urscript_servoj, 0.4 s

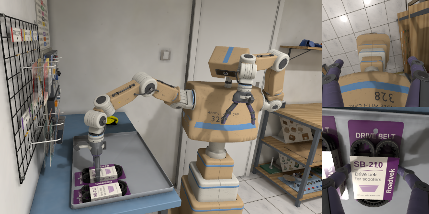R joints 131 40 135 62 29 53 -45, 347 -681 26, 0 0 -100, -97 -23 0, 87, tips 0 -54 146, 0 49 147. L joints 160 -16 -111 81 -50 68 -69, 281 -42 238, 0 0 -100, 0 -100 0, 126, tips 0 75 146, 0 -74 147. Torso joints 384. Base. Camera 1189 -555 566, -95 15 -28, 13 99 7
servoj([2.2796, 0.7006, 2.3580, 1.0753, 0.5008, 0.9278, -0.7854]) # right
rq_move(79) # right
set_thumb([0.000, -0.054, 0.146]) # right
set_index([0.000, 0.049, 0.147]) # right
servoj([2.7904, -0.2842, -1.9335, 1.4114, -0.8725, 1.1893, -1.1994]) # left
rq_move(0) # left
set_thumb([0.000, 0.075, 0.146]) # left
set_index([0.000, -0.074, 0.147]) # left
set_torso([0.384])
set_base([0.000, 0.000, 0.0000])

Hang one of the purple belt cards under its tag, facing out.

servoj([2.2956, 0.6961, 2.3478, 1.0774, 0.5037, 0.9384, -0.7850]) # right
rq_move(120) # right
set_thumb([0.000, -0.023, 0.143]) # right
set_index([0.000, 0.008, 0.139]) # right
servoj([2.7905, -0.2833, -1.9327, 1.4126, -0.8727, 1.1886, -1.1989]) # left
set_base([0.000, 0.000, 0.0001])
